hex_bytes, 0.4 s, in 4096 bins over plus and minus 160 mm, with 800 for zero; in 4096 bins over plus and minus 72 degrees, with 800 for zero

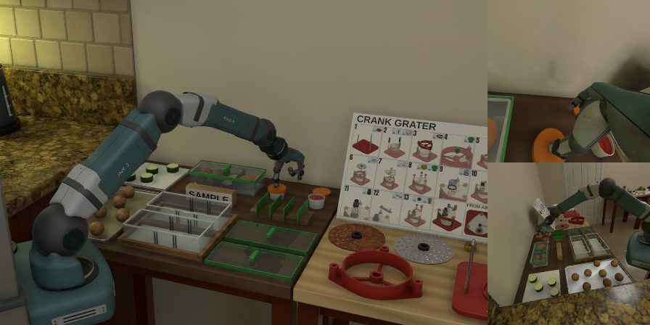R 129 746 1704, -4 97 22, 87 -8 49, 44, tips 15 6 124, 15 86 125, 6 44 74. Base. Camera 797, 0 38 93, 100 1 0

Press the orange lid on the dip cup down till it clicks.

7F07FA84C8008008009057FB810807800800800800800800800800800
